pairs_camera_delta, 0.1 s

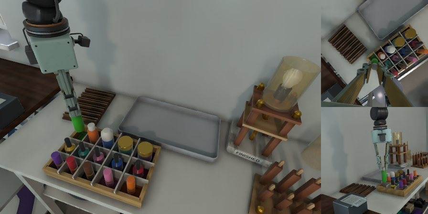R -279 0 583, -9 74 67, 47 62 -63, 22. Base. Camera 589, 9 -74 -67

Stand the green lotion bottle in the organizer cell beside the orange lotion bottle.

position x=-1 y=+4 z=+4 rotation rx=+0.3 ry=+0.1 rz=+0.0 grip=-8 | base forward=+0 left=+0 turn_left=+0.0
